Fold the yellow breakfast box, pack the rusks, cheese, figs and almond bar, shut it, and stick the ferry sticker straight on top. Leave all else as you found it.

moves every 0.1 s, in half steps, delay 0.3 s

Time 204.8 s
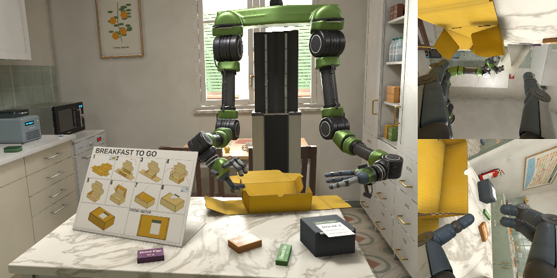C510 R530597569574522436507404474041t500470629i512528630m488528630e520567682 L609601575404519520478491403126t500576646i512426647m488426647e638566659

R541498487443414573500
R541500487447414575500
R542502489449414576500
R544502490450414578500
R544504490451414579500
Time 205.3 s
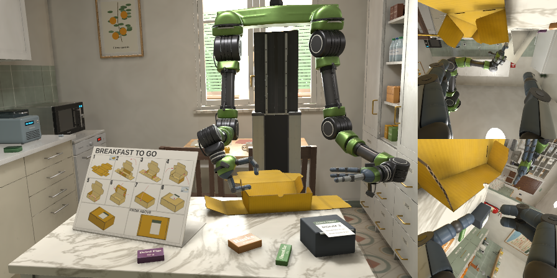C510 R539597567585545473552421533041t500470629i512528630m488528630e519566673 L613598577402507521479490403126t500576646i512426647m488426647e640566657

R547506490454416582500
R547510490456418583500
R548510492459420583500
R547512493459422583500
R542512495464428578500
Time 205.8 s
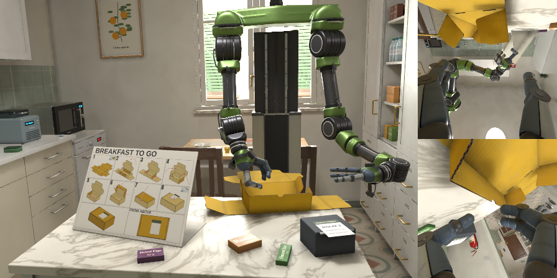C510 R547599565557582497545472585041t500470629i512528630m488528630e523564667 L613598577402507521479490403126t500576646i512426647m488426647e640566657

R534510497470442563500
R524508499479458547500
R513504501487476527500
hold
hold
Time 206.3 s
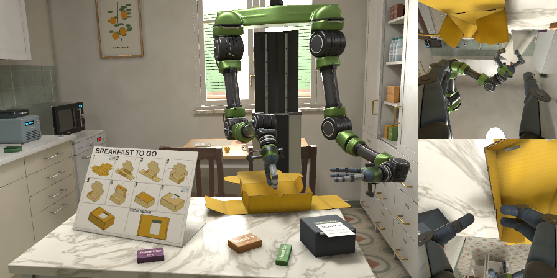C510 R555602563508599490501510600041t500470629i512528630m488528630e529564668 L614598577402507521479490403126t500576646i512426647m488426647e640566657

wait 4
R499498504 L499496504
L497496506
R499498504
R499498504
hold
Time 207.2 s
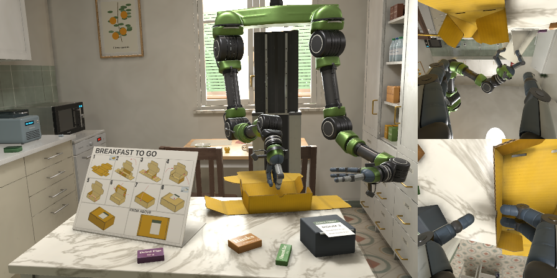C510 R556602563501599487493513599041t500470629i512528630m488528630e530565669 L614598577402507521479490403126t500576646i512426647m488426647e640566657

hold
R497512506t500501500i500498500m500498500
R497524508t500505500i500495500m500495500
R494536511
R494540511499502499500t500500501i500499500m500499500
R494542511t500504498i500497499m500497499
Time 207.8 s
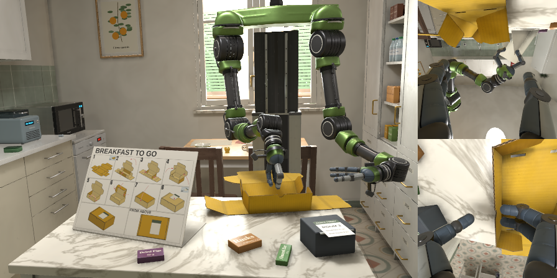C510 R556603563501599487493513599040t500471629i512528630m488528630e530565670 L613598577402507521479490403126t500576646i512426647m488426647e640566658

R496544513t500501500i500500501m500500501
R496542513500502500500t500504498i500497499m500497499
R496538513t500506497i500495498m500495498
R496526510t500500501i500499500m500499500
R497514506i500501501m500502501
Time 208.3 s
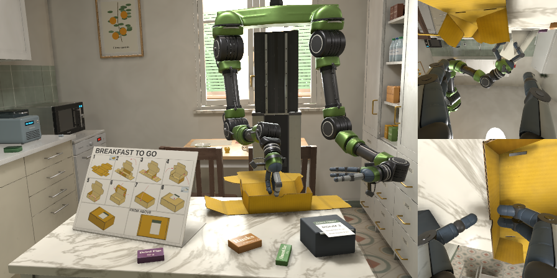C510 R555611565501599487494513599030t500476628i512523630m488523630e529566673 L613597577402507521479490403126t500576646i512426647m488426647e640566658

hold
hold
Ri500501500
hold
Rt500505500i500495500m500495500
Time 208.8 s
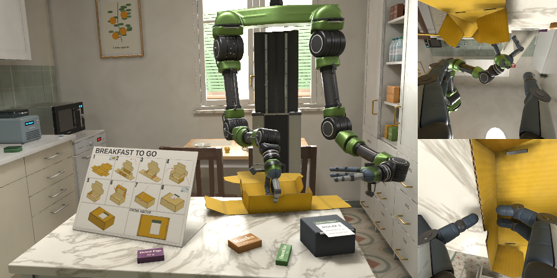C510 R554616566501599487494513599029t500477629i512522630m488522630e529566674 L613597577402507521479490403126t500576646i512426647m488426647e640566658

Ri500495500
Rt500505500i500495500m500495500
Rt500505500i500495500m500495500
Rt500505500i500495500m500495500
Rt500505500i500495500m500495500
Rt500505500i500495500m500495500
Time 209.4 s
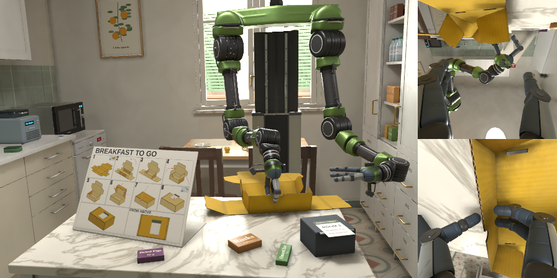C510 R554616566501599487494513599020t500481629i512518630m488518631e529566674 L613597577402507521479490403126t500576646i512426647m488426647e640566658

Rt500505500i500495500m500495500
Rt500505500i500495500m500495500
Rt500505500i500495500m500495500
Rt500501500i500499500m500495500
Rt500504497i500497498m500497498
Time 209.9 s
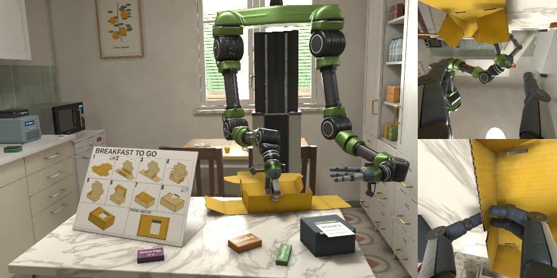C510 R554616566501599487494513599005t500489630i512511631m488511631e529566674 L613597577402507521479490403126t500576646i512426647m488426647e640566658

Rt500510492i500492495m500493495
Rt500516486i500488492m500488491
Rt500517486i500487492m500487491
Rt500515489
Rt500514491m500488493
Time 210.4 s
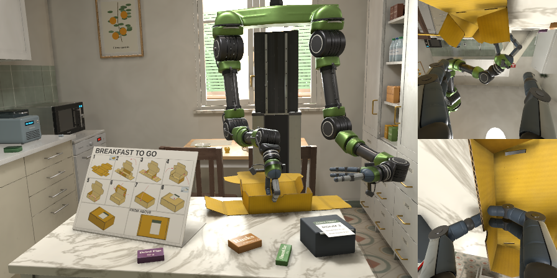C510 R554616566501599487494513599001t500491629i512509630m488509630e529566674 L613597577402507521479490403126t500576646i512426647m488426647e640566658

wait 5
R497500497497504500500
R497500486497510500500
R497498477497514500500m500487492
R497498469499518499500
R496498467499520499500
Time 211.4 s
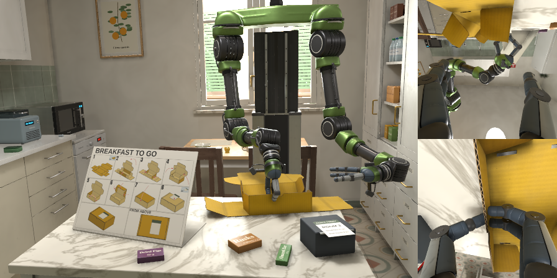C510 R554616566500599487495513599000t500493627i512508630m488508630e529566674 L613597577402507521479490403126t500576646i512426647m488426647e640566658

R496498467499520501500
R496498467499520501500
R496498467499520501500
R496498467499520499500
R496500467497520500500
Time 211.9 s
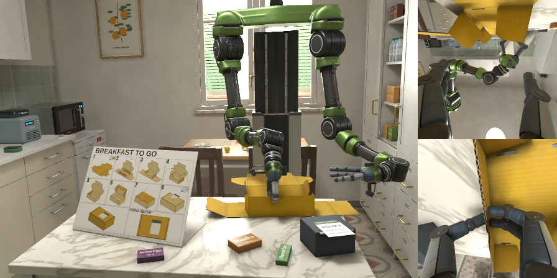C510 R554616560499599487508513599000t500493627i512508630m488508630e531564668 L613598577402507521479490403126t500576646i512426647m488426647e640566658

R497500475497516500500
R499498484
Rt500513491m500486490
hold
hold
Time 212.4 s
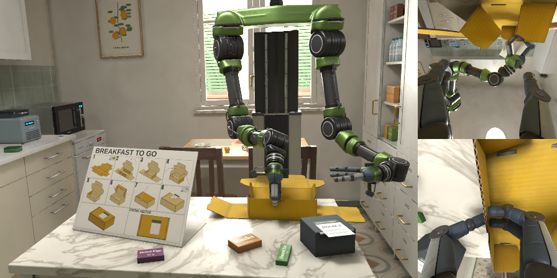C510 R553616553497599487520513597000t500493627i512508630m488508630e533562661 L613598577402507521479490403126t500576646i512426647m488426647e640566658

R499500501 L482504501
R499502501 L465510501
L442518501501500499500
R497502503 L429520500500498497500
L424520500
L425518501500498497500
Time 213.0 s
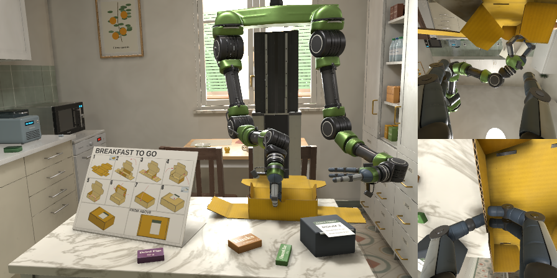C510 R553616552497599487521513597000t500493627i512508630m488508630e533561660 L611598577402507521478490403126t500576646i512426647m488426647e639566658

L434514504
L445508504
L465504504500498500500
hold
L494500503
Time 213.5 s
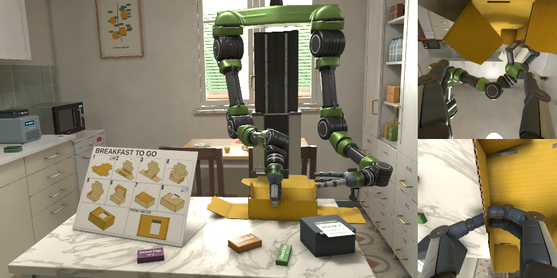C510 R553616553497599487521513597000t500493627i512508630m488508630e533561660 L597602577402509520479491403126t500576646i512426647m488426647e636567661

hold
hold
L496500496t500491500i500509500m500508500
Rt500513492 L496502490500502500500t500488500i500512500m500512500
L496504487i500511500m500511500
L496504490t500491499i500511499m500510499
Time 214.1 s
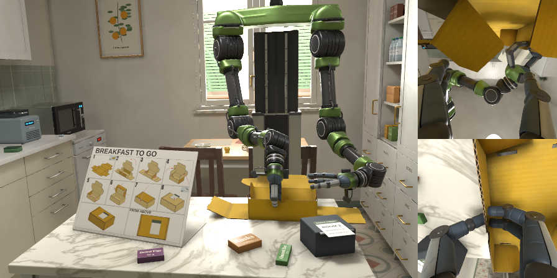C510 R553617553497599487521513597000t500493627i512508630m488508630e533561660 L593603577402508520480491403126t500576646i512426647m488426647e635567662

L497502491t500490500i500511500m500511500
L496498493501500499500t500489500i500511500m500511500
L497496491t500489500i500498500m500512500
L497496491501500499500t500490500i500496500m500511500
L497496491503500500500t500490500m500511500
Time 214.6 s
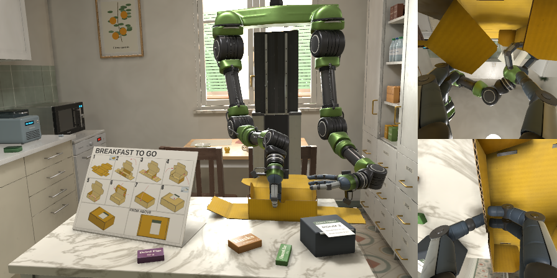C510 R553617553497599487521513597000t500493628i512508630m488508630e533562660 L592604575402508521479491403099t500559646i512444646m488443647e635566659

Ri500488494m500486489 L497496491503500500500t500489500m500511500
L497496491504500499500t500490500m500505500
L497498491t500496499m500505500
L496498490504500499500t500499499i500503500m500502499
L496498490t500489498i500512501m500510499
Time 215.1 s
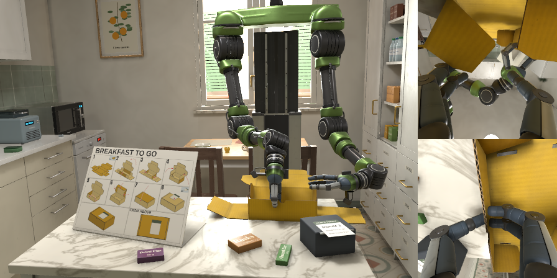C510 R553617553497599487521513597000t500493628i512508630m488508630e533562660 L591603573403508521479493403076t500544646i512442646m488459647e636566657

L496500490504500499500t500478495i500521501m500517497
L497500491504500499500t500470491i500528499m500523495
L497500491504500499500t500480493i500524497m500515496
L497500491504500499500t500518504i500506499m500486502
L496502490504500499500
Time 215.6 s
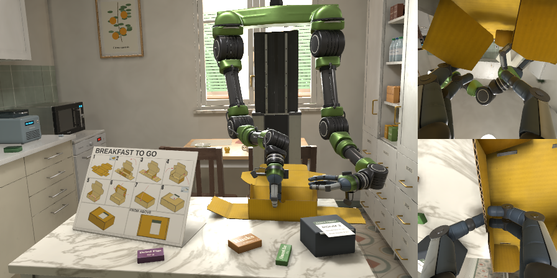C510 R553617553497599487521513597000t500493628i512508630m488508630e533562660 L591603571403509521479496402051t500529644i512451647m488470646e636566655

L496504490504500499500i500495501
L496504490504500499500i500497501m500493501
L497504491504500499500i500498501
L497504491506500500500
L497506491507500499500
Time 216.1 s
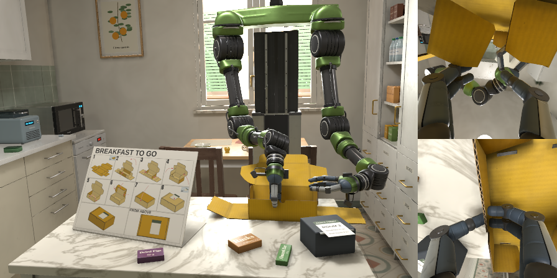C510 R553617553497599487521513597000t500493628i512508630m488508630e533561660 L590604568403509521479499402051t500534645i512465646m488466646e636565652

L497506491507500499500
L497508491506500497500
L497508491506500497500i500501499
Rt500512492i500488493m500485488 L496508490507500499500
L497508494510500499500i500501499
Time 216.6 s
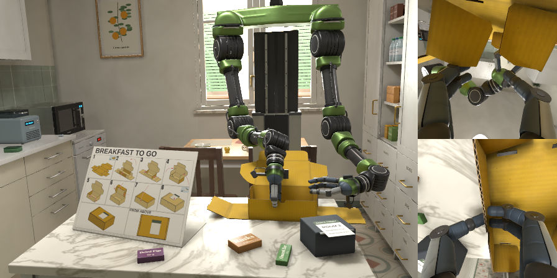C510 R553617553497599487521513597000t500493628i512508630m488508630e533561660 L590605566403508522478504402056t500537645i512463647m488464646e636564649

L497510497514500497500i500501500
L499510501
L499508501
L499506504
hold
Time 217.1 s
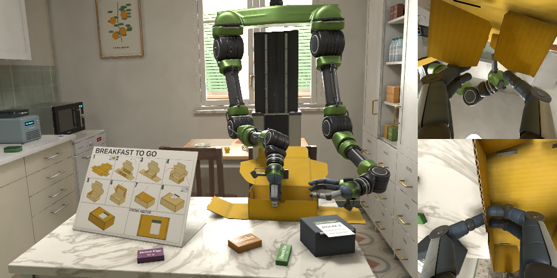C510 R553617553497599487521513597000t500492628i512508630m488508630e533562660 L590607564403508523478511403056t500537645i512464646m488464646e636563646

hold
L499492504t500504500i500495500m500496500
L499480507t500511500i500486500m500489500
L501470516493500501500i500484500
L506464525486500503500i500486500
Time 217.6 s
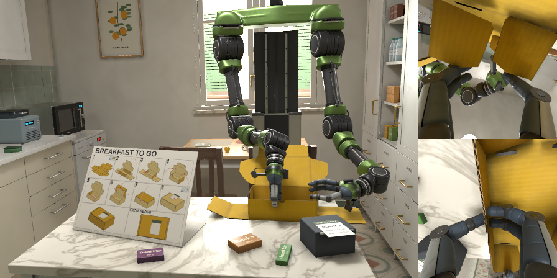C510 R553617553497599487521513597000t500492628i512508630m488508630e533561660 L589607564403508523479515403055t500537645i512465646m488464646e637563646

L508468540479500504500i500497500
L510472550473498507500i500502500
L511478557472498508500i500504500m500499500
L510484558472500508500
L510496552475500506500
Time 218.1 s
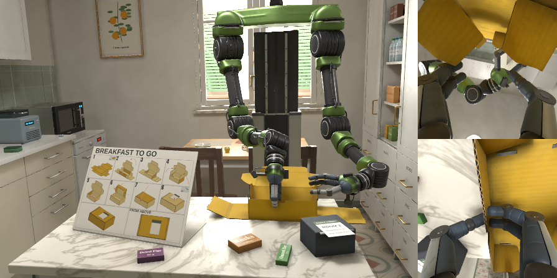C510 R553617553497599487521513597000t500493628i512508630m488508630e533562660 L590602567403509522478509403079t500548645i512449647m488454646e636565652

L508508545480500506500
L507516538484500504500
L504518533487500504500
L503512523
L501506513
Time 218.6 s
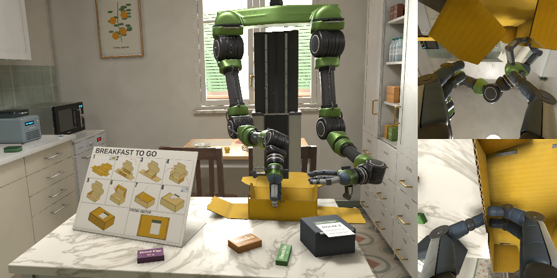C510 R553616553497599487521513597000t500493628i512508630m488508630e533561660 L593600578402509520479489403077t500548645i512452647m488453646e635567663

L500502506497502500500
Rt500512493m500485487 L500500503
hold
L499498501500500500500
L499500501
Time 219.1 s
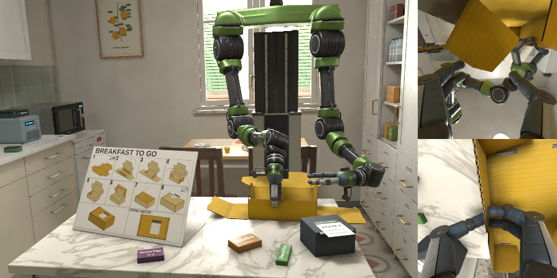C510 R553617553497599487521513597000t500492628i512508630m488508630e533561660 L593603582402508519480484403077t500548645i512453647m488453646e634567666

L500504500
L499508499
L500510497497498500500
L497508491500498500500
L496504484504500499500
L493500476510500499500
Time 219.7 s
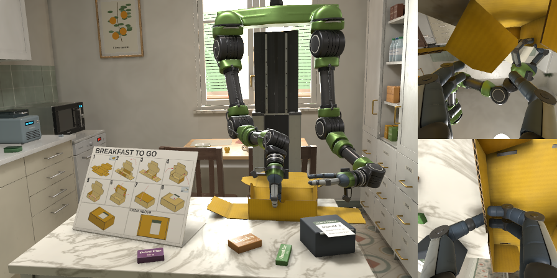C510 R553617553497599487521513597000t500492628i512508630m488508629e533562660 L593604581402508520479483404077t500548645i512453647m488453646e635567665

L493498470513500496500
L492498469516500496500
L493498467516500496500
L492500466516500496500i500501500
L492502466514500497500
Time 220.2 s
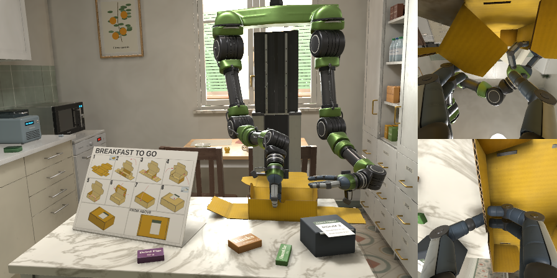C510 R553617553497599487521513597000t500492628i512508630m488508629e533561660 L593605578402508519480487403078t500548645i512452647m488453646e635567661

L492504466514500497500i500502500
L493506467511500497500
L493508470511500497500
L493510473511500497500
L493510476513500496500i500503500
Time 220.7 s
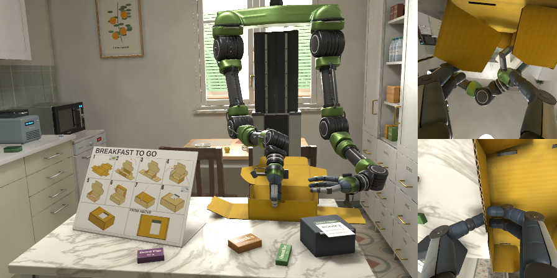C510 R553617553497599487521513597000t500492628i512508630m488508629e533561660 L591605570403508521479499402078t500548645i512452646m488453646e636565654

L494510483513500496500
L497508489511498497500
hold
hold
L499500501
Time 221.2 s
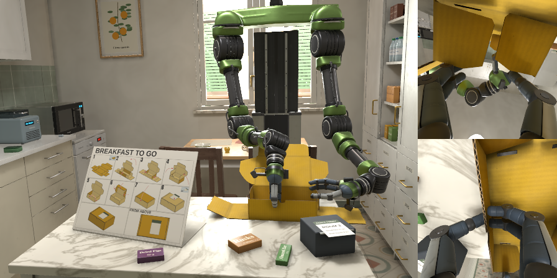C510 R553617553497599487521513597000t500492628i512508630m488508629e533562660 L590607565403508522479508403077t500548645i512453646m488453646e637564647

hold
Li500502501
hold
Rt500509495i500491495m500488491 L500500503499500499500t500501501
Rt500503498i500497498m500496497 L499502501499502496500
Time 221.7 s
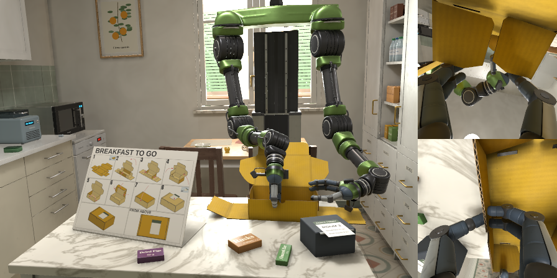C510 R553617553497599487521513597000t500492628i512508630m488508629e533562660 L590608564403508521480511403077t500548645i512453646m488453646e637563646

Rt500499500i500501500m500501500 L499504501499502493500
Rt500498500i500502500m500502500 L499506501i500502500
Rt500497500i500504500m500504500 L499508504499500496500
Rt500496500i500504500m500504500
Rt500487500i500512500m500512501 Lt500502499
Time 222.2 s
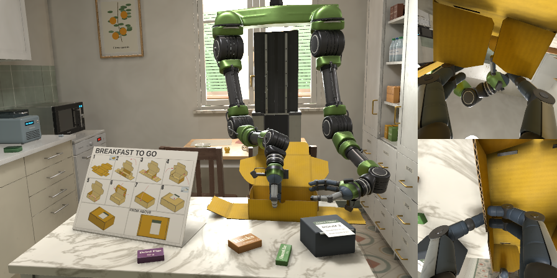C510 R553617553497599487521514597000t500491629i512508630m488508629e533562660 L590608564403510522479511403077t500548646i512453647m488453646e637563646

Rt500480500i500518500m500519501
R500498500t500475510i500525510m500526511
R500488500t500477516i500526516m500528516 Li500500499
R500476503t500477514i500526514m500522513
R500466503i500517507
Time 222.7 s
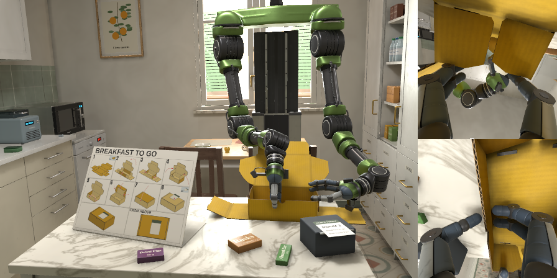C510 R553617553497599486521514597024t500479629i512519630m488520630e533562660 L590608564403512522480511403076t500548646i512454647m488453646e636563647

R499462504501502499500t500489502i500510502m500509502 Li500499500
R494454506503506494500
R486446508504514484500i500502500 Lt500503500
R473448510509534460500m500501500
R460452514513556436500 Li500499500
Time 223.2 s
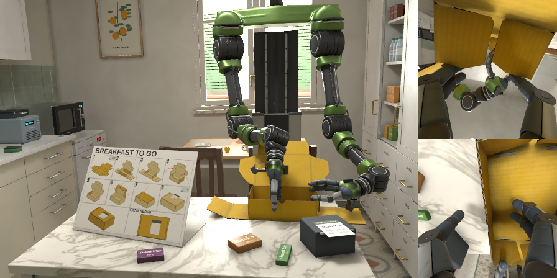C510 R553612553497599486521514597086t500448645i512552647m488550646e533562660 L590608564403512522480511403076t500547645i512454646m488453646e636563647

R452460514517572418500
R449466517520580412500
R449470517522584411500 Li500499501
R452472520523586412500
R453474518526588415500
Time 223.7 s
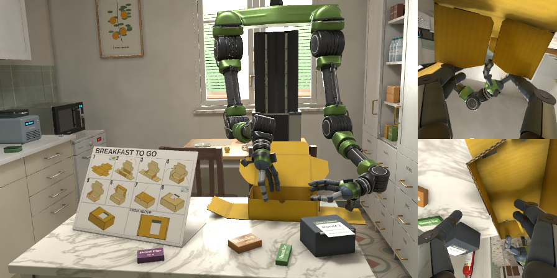C510 R548602555524596490548497588092t500445645i512554647m488554647e529562660 L590608564403512522480511403077t500548645i512454646m488453646e636563647

R455476520529590415500
R455478520532592418500
R456482521533592420500
R456482521537592421500
R459484521539590422500
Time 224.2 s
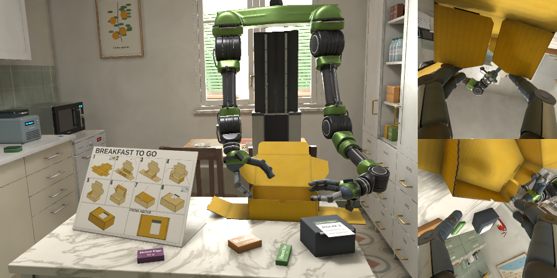C510 R540596558567569473573446543092t500445645i512554647m488554647e521564665 L590608564403512522480511403078t500548645i512453647m488453646e636563647

R459486521541590422500 Li500500499
R460488520544590422500
R460490520549588424500
R462492521551586424500
R460494520554584424500
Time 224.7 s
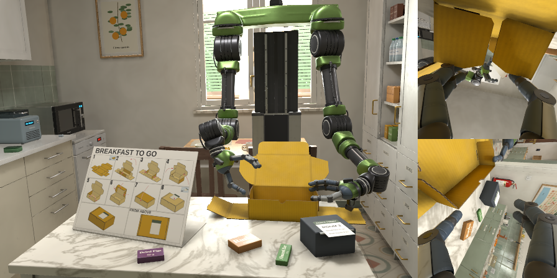C510 R531592562569539440538409484092t500445645i512554647m488554647e519566675 L590608564403512522480511403078t500548645i512453647m488453646e636563647

R460496520558582423500 Lt500503500
R460498517561580423500
R460502517564576423500
R459504518567572420500
R457506517568568418500 Li500500501
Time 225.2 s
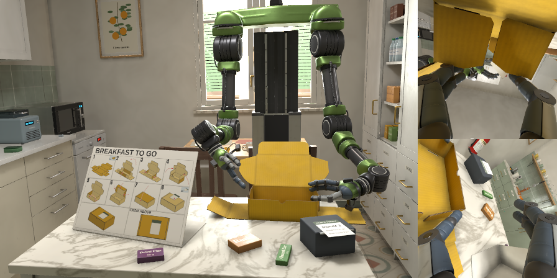C510 R522590565543535417466421449092t500445645i512554647m488554647e521567683 L590608564403512522480511403078t500548645i512453646m488453646e636563647

R455508517571564416500
R453512515573560414500
R450514515574554413500
R450516515575548411500
R449520517575540408500 Li500501500
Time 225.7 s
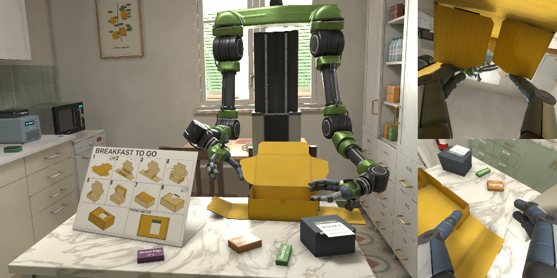C510 R513591568525556421411482459092t500445645i512554647m488554647e519567683 L590608564403512522480511403078t500548645i512453647m488453646e636563647

R448524515575534406500
R448532515574528407500
R449540514568524413500 Lt500502500
R463548511548516435500
R479550507527510462500
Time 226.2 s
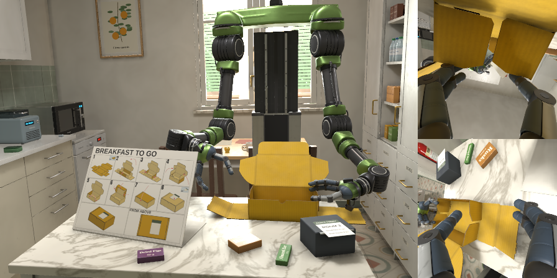C510 R503596572544571445415553500092t500445645i512554647m488554647e512565674 L590608564403512522480511403078t500548645i512453647m488453646e636563647

R493536504
R500520503504502496500
Li500501499
hold
hold
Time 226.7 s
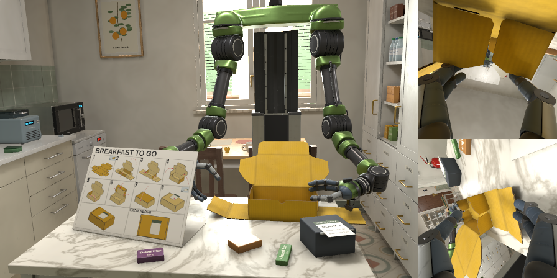C510 R497604574569561460447579530092t500445645i512554647m488554647e502561666 L589608564403512522480511403078t500548646i512453647m488453646e636563647

hold
hold
Li500500501
hold
R501500499
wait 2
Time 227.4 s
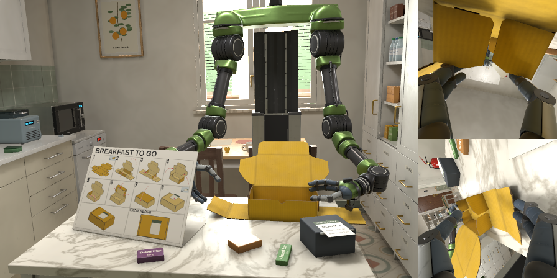C510 R497605574569561461447579531092t500445645i512554647m488554647e502561666 L590608564403512522480511403077t500548646i512453646m488453646e636563647

hold
R501498501
hold
R500510503497502497500 Lt500503500
R496530504493506490500
R500544503490508484500
R511546500489508480500
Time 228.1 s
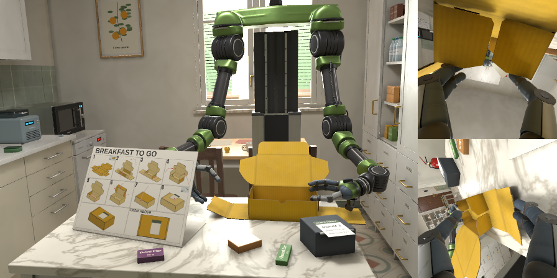C510 R497605574569561461447579531092t500445645i512554647m488554647e502561666 L590608564403512522480511403078t500548646i512453647m488453646e636563647

R528536497490504482500
R542520495493500487500
R552508493494498491500
R557502492496498493500
R555498493496496493500
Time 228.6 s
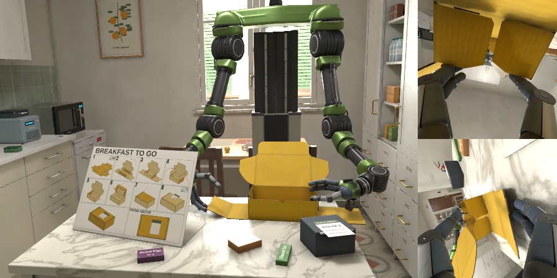C510 R499613574573550454458586527092t500445645i512554647m488554647e500560664 L589608564403512522480511403078t500548646i512453647m488453646e636563647

R551496492494496494500
R547494493496494493500 Lt500502499i500500499
R542492495496496493500
R540486495496496490500
R538482496494498489500 Lt500502500
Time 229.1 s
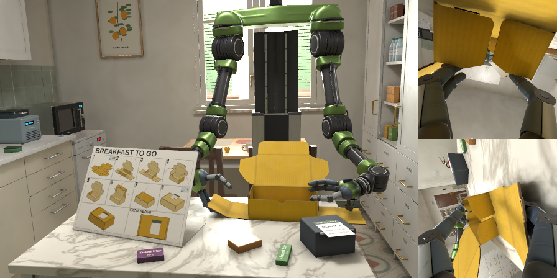C510 R510613572577545454461589523092t500445645i512554647m488555646e503561663 L590608564403512522480511403078t500549646i512453647m488453646e636563647

R535474496493498487500
R533466499492498486500m500497501
R524468499492498486500 Li500501501
R514478500 Lt500501501
Li500501501
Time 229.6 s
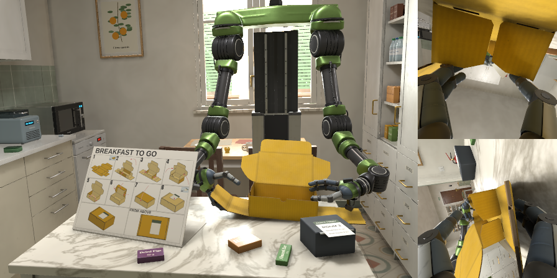C510 R518610571581538455467592519093t500445645i512554647m488556646e506561663 L590608564403512521480511403078t500549645i512453646m488453646e636563647

Rm500496500
hold
Lt500499500
Lt500498500i500502500m500502500
Lt500494500i500505500m500505500
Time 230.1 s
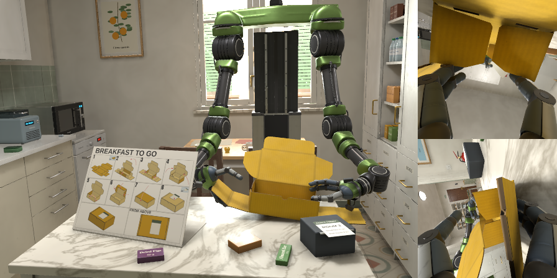C510 R520606571583533454472595516092t500445645i512554647m488555647e507562663 L590608564403512521480511403079t500549646i512452647m488453646e637563647

R491506503501500504500m500497501 Lt500492500i500507500m500506500
R482512504504502507500 Lt500494500i500505500m500503500
R473516504506502511500m500497501 Lt500497500i500502500m500500501
R469518505506504511500 Lt500499500i500499500m500498500
R467518507506504511500 Lt500501500m500498500
